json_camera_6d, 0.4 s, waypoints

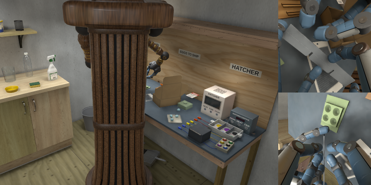R 85 -168 2369, -54 61 58, 15 75 -64, 22, tips 0 -21 179, 21 0 179, 0 21 179, -20 0 179. L 24 -114 2342, 70 71 -11, 53 -62 -58, 27, tips 0 23 163, 116 0 177, 0 -23 163, -123 0 175. Base. Camera 1858, 3 -91 -42
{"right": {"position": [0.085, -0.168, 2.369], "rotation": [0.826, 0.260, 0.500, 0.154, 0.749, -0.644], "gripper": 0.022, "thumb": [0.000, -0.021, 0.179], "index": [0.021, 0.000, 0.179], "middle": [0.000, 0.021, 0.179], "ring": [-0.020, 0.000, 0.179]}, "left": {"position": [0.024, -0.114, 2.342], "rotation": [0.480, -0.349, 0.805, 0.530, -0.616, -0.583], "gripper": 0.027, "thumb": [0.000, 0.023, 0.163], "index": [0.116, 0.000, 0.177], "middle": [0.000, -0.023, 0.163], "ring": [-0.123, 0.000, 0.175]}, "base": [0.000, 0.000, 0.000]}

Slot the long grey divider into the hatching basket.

{"right": {"position": [0.066, -0.149, 2.387], "rotation": [0.829, 0.259, 0.496, 0.148, 0.753, -0.641], "gripper": 0.021, "thumb": [0.000, -0.021, 0.179], "index": [0.021, 0.000, 0.179], "middle": [0.000, 0.021, 0.179], "ring": [-0.021, 0.000, 0.179]}, "left": {"position": [0.024, -0.115, 2.342], "rotation": [0.480, -0.349, 0.805, 0.530, -0.616, -0.583], "gripper": 0.013, "thumb": [0.000, 0.018, 0.159], "index": [0.116, 0.000, 0.177], "middle": [0.000, -0.016, 0.158], "ring": [-0.130, 0.000, 0.170]}, "base": [0.000, 0.000, 0.000]}
